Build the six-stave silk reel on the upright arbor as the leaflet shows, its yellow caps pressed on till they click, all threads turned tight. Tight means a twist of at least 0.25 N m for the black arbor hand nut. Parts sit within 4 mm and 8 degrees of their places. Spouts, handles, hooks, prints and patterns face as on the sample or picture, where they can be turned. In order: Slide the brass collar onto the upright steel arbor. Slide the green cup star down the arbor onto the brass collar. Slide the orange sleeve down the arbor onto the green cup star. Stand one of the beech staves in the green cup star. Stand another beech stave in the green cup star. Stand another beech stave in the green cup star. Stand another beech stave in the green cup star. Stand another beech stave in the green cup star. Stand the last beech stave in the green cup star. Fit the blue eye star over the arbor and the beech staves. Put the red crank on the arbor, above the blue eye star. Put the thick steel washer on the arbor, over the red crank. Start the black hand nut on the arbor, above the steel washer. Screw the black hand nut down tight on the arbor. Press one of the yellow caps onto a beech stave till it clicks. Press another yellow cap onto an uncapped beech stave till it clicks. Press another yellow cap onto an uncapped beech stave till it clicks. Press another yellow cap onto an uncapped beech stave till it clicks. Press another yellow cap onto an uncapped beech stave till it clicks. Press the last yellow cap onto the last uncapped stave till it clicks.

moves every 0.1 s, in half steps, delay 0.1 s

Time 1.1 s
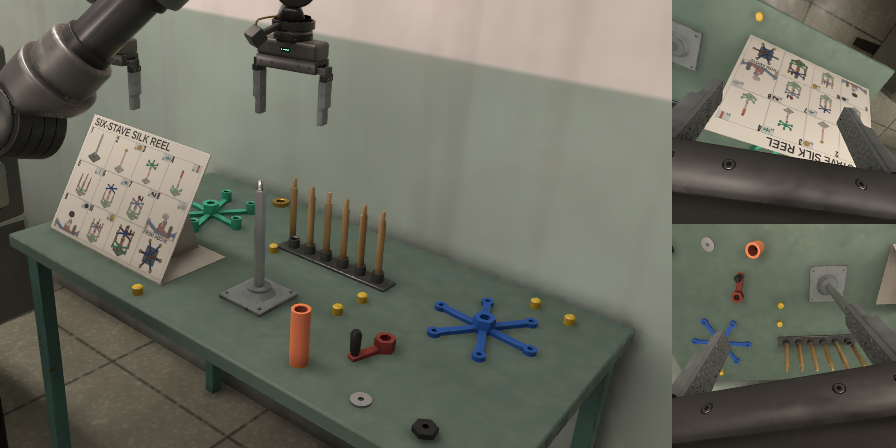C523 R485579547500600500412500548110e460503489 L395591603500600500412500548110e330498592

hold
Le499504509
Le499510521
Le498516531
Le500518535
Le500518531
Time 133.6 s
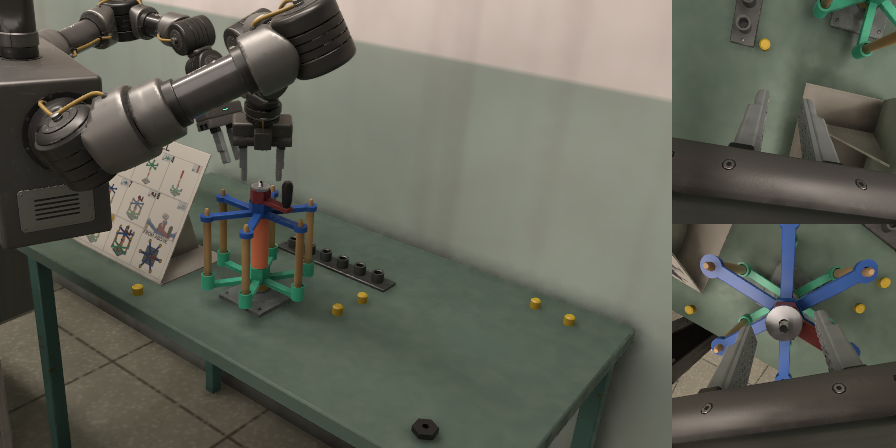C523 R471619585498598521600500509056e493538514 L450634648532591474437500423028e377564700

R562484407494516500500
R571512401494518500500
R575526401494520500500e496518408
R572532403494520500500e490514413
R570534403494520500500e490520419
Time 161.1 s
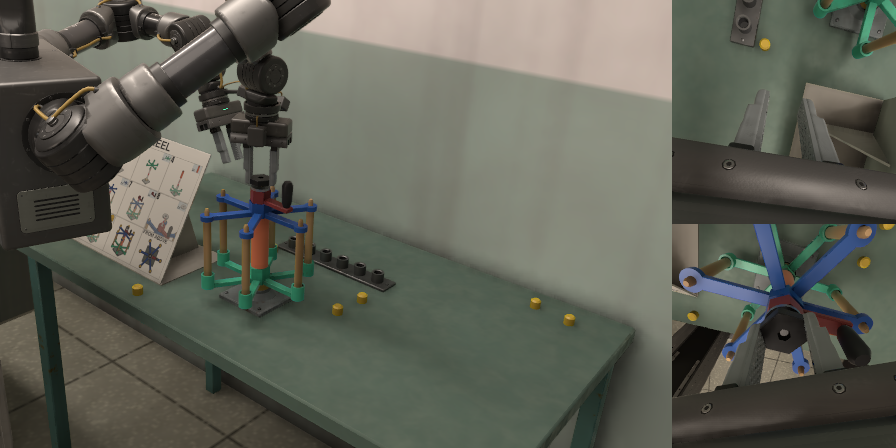C523 R471623586500600500596500472037e484528530 L450634649532591474437500423028e377564700

R498498498500618500500
R498498498500618500500e506508498
R498498498500618500500
R498498498500620500500
R496498498500618500500e506508500
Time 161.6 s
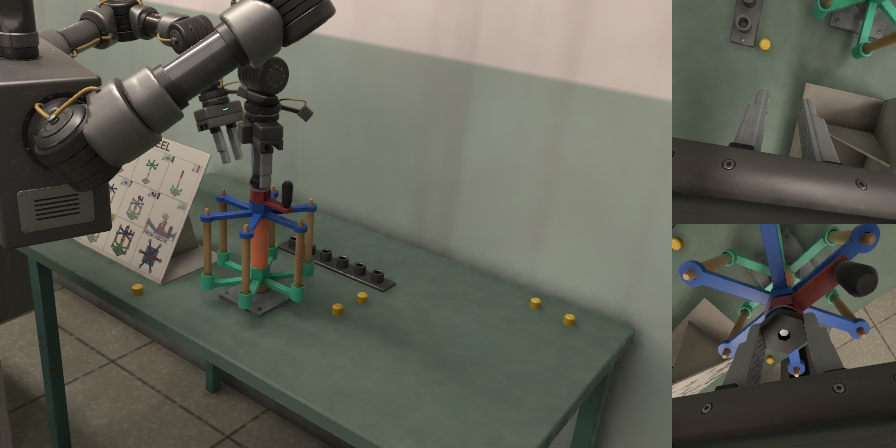C523 R471623585500600500530500405037e485530529 L450634648532591474437500423028e377564700

R496498500500618498500
R496498500500618498500
R498498500500618500500
R498498500500618500500e504508500
R498498500500616500500
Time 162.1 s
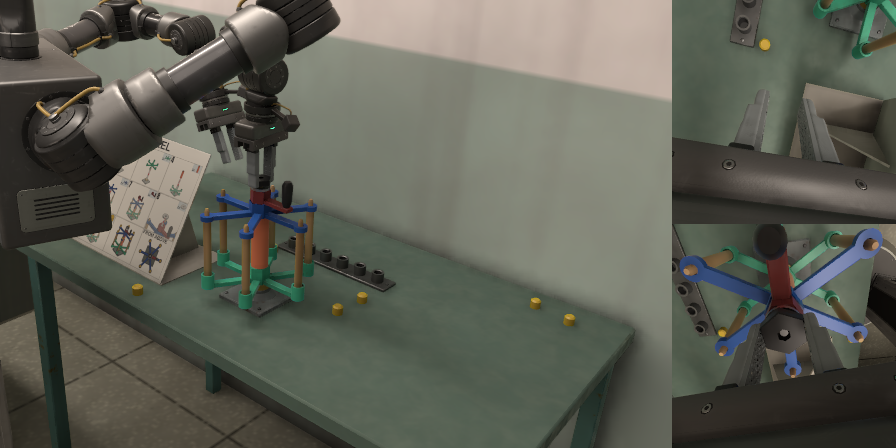C523 R471623585500600500437500423037e488533529 L450634648532591475437500423028e377564700

R498498500500618500500
R498498500500618500500e504506500
R498498500500620500500
R498498500500610500500
R498496500500596500500
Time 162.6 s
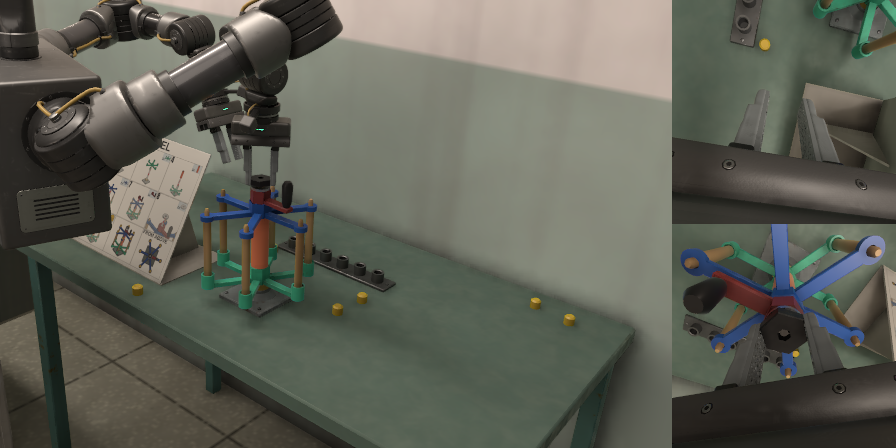C523 R470623585500600500400500509037e489535529 L450634648532591475437500423028e377564700

R498496500500568500500
R498496500500536500500
hold
hold
hold
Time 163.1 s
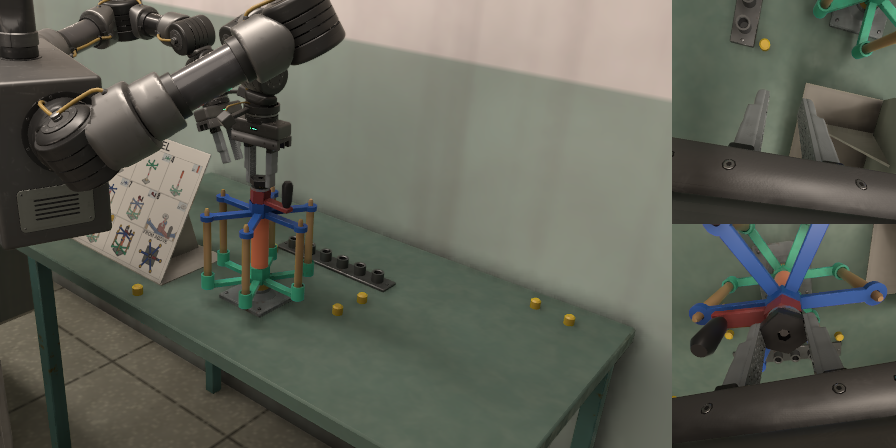C523 R470623585500600500417500555037e490537529 L450634648532591475437500423028e377564701

hold
hold
R498494500
hold
hold
R498492500500500500515
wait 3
R500502500500486500500e496494502
R500502500500460500500
